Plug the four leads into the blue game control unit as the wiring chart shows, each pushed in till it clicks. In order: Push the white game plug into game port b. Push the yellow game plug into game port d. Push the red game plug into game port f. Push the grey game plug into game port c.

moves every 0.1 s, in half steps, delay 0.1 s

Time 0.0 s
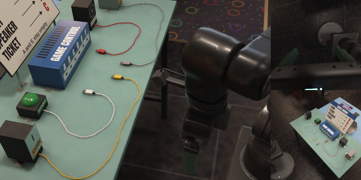C545 R528651357500600500540500592110e600591415

hold
B502497500
B507490500
R499500504 B513481500
B519472500
B524464500
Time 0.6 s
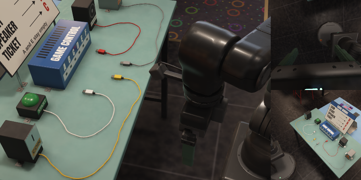C545 R527651364500600500540500592110e599591421

B529457500
B533452500
B535449501
B536447501
B536447500
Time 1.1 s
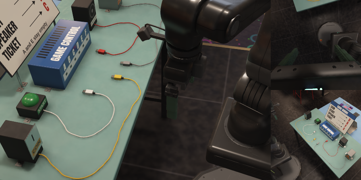C545 R521651394500600500540500592110e593591449

B535449500
B532453500
B529458500
B524464500
B519472500
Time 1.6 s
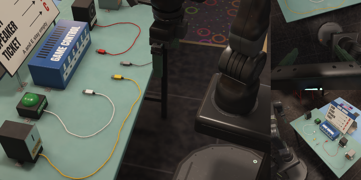C545 R515651426500600500540500592110e587591482

B513481500
B506491500
hold
hold
hold
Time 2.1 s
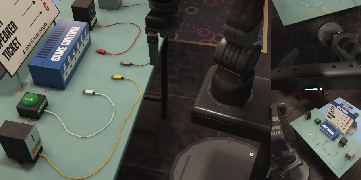C545 R514651434500600500540500592110e585591492

hold
R498502503500500500460
R490510510500498500460
R479520519500496500460
R461536534500494500500
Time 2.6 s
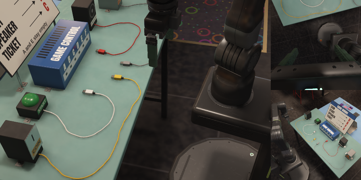C545 R512653435500600500539500592104e585591492

R445550547500494500460
R439556552500496500475
R436558553499496502500
R436560553500494503500
R438560554502494501500
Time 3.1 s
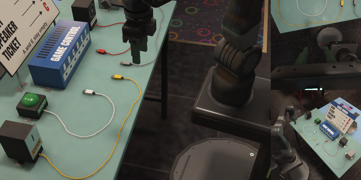C545 R497667448500600499534501594047e580590486

R438560554502496501500
R438560554502496501500
R439560552502494501500
R439562552499494502500
R439564552499496502500
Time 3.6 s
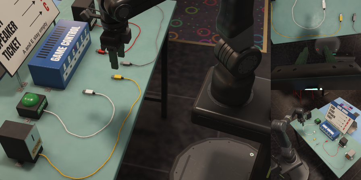C545 R479684462501600500529500596047e565591479

R439564552502496501500
R440564551502494501500
R443566550500494503500
R444568549500496503500
R445568547502496501500
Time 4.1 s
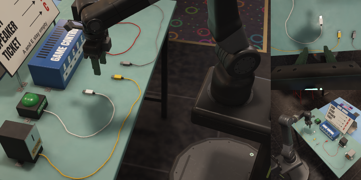C545 R462702476500600500525500597047e544596477

R447572544502496501500
R452574540500496503500
R464568531
R477560523
R489542512500500500500
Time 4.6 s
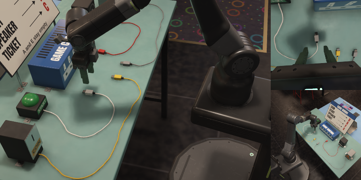C545 R450722486500600500522500598047e524606478

R497524505
R500510503
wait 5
R503498500
R504496501
hold
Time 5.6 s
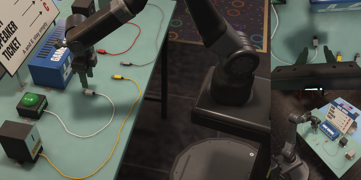C545 R448727487500600500522500598047e518609478

R503498500
hold
R503500500
R502510501
R502522501
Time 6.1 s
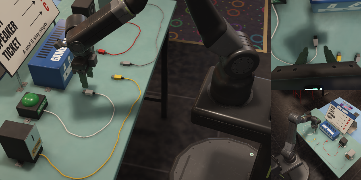C545 R448727487500600500522500598047e519609478

R502536501
R502546501
R502544501
R502534501
R502522501
